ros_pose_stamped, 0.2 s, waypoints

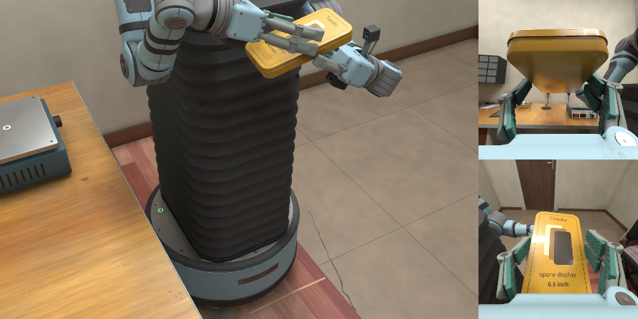R 381 -19 252, 14 93 -35, 99 -12 8, 92. L 382 -4 219, -4 -86 50, -100 7 5, 92. Camera 1048 -496 635, -68 36 -64, 47 88 0
right_pose: {position: {x: 0.3808, y: -0.0187, z: 0.2520}, orientation: {x: -0.600, y: -0.561, z: -0.447, w: 0.354}}
right_gripper: {position: 0.0924}
left_pose: {position: {x: 0.3815, y: -0.0041, z: 0.2187}, orientation: {x: 0.355, y: -0.349, z: 0.581, w: 0.644}}
left_gripper: {position: 0.0916}

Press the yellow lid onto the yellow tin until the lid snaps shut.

right_pose: {position: {x: 0.3815, y: -0.0179, z: 0.2531}, orientation: {x: -0.603, y: -0.561, z: -0.444, w: 0.352}}
right_gripper: {position: 0.0745}
left_pose: {position: {x: 0.3806, y: -0.0063, z: 0.2234}, orientation: {x: 0.350, y: -0.347, z: 0.586, w: 0.642}}
left_gripper: {position: 0.0728}
